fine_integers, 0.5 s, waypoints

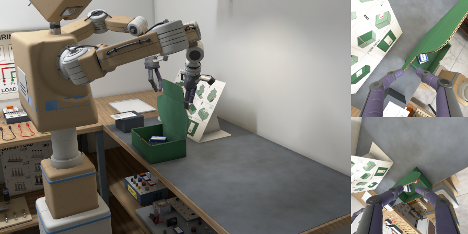R 452 -212 250, 12 37 -92, -73 -60 -33, 25, tips 0 -21 146, 0 20 146. L 474 110 242, 3 -37 -93, -77 -60 21, 24, tips 0 21 146, 0 -20 146. Base. Camera -289 -1464 659, 45 84 -30, 88 -48 -2
45202,-21227,25023,-25071,11217,616,2466,0,-2104,14578,0,2022,14635,47425,11035,24240,25317,-11869,2723,2413,0,2113,14598,0,-1960,14623,0,0,0

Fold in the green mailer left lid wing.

45272,-20171,24563,-27662,-459,-1655,2495,0,-2106,14573,0,2054,14644,47424,11054,24246,25318,-11869,2721,2518,0,2140,14564,0,-1996,14633,17,-22,6
